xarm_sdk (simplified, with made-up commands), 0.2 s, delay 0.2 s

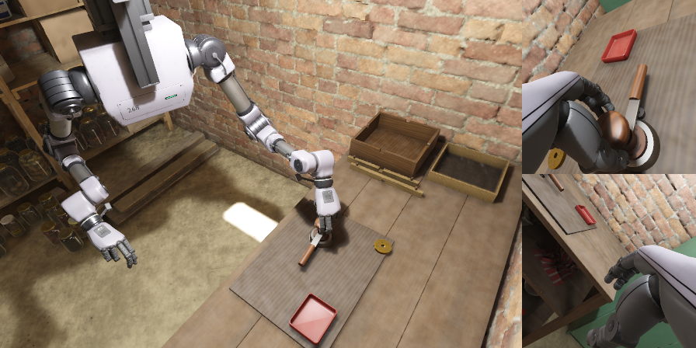R 292 -278 141, 35 -6 -93, 82 51 28, 68, tips 15 5 125, 24 89 126, 5 88 125, -11 40 66, -27 37 60. L 504 358 100, 0 1 -100, -91 42 1, 56, tips 15 -11 124, 24 -82 125, 5 -82 125, -11 -40 66, -27 -37 60. Base. Camera 1040 -136 982, -67 34 -66, 51 86 -8
right.set_servo_cartesian([291.8, -278.1, 140.5, 163.5, 13.0, 118.0])
right.set_gripper_position(604)
right.move_thumb(15.2, 5.2, 124.6)
right.move_index(24.3, 88.6, 125.6)
right.move_middle(5.0, 88.2, 125.3)
right.move_ring(-11.3, 40.2, 66.2)
right.move_little(-27.0, 37.5, 59.6)
left.set_servo_cartesian([503.9, 357.5, 100.1, 179.6, 0.6, -114.9])
left.set_gripper_position(492)
left.move_thumb(15.0, -11.4, 124.2)
left.move_index(23.7, -82.1, 125.3)
left.move_middle(5.0, -81.9, 125.0)
left.move_ring(-11.3, -39.9, 65.7)
left.move_little(-27.0, -37.3, 59.5)
base.move(0.0, 0.0, 0.0)

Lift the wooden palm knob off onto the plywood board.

right.set_servo_cartesian([291.9, -278.1, 140.6, 163.5, 13.1, 117.9])
right.set_gripper_position(601)
right.move_thumb(15.4, 5.3, 124.5)
right.move_index(24.4, 88.7, 125.5)
right.move_middle(5.0, 87.7, 125.3)
right.move_ring(-11.3, 40.2, 65.5)
right.move_little(-27.0, 37.5, 60.4)
left.set_servo_cartesian([503.8, 358.6, 101.2, 179.7, -0.1, -162.4])
left.set_gripper_position(493)
left.move_thumb(14.6, -11.8, 124.3)
left.move_index(23.5, -81.9, 125.3)
left.move_middle(5.0, -81.7, 124.9)
left.move_ring(-11.5, -39.6, 65.1)
left.move_little(-27.0, -37.3, 59.6)
base.move(0.1, -0.1, 0.0)
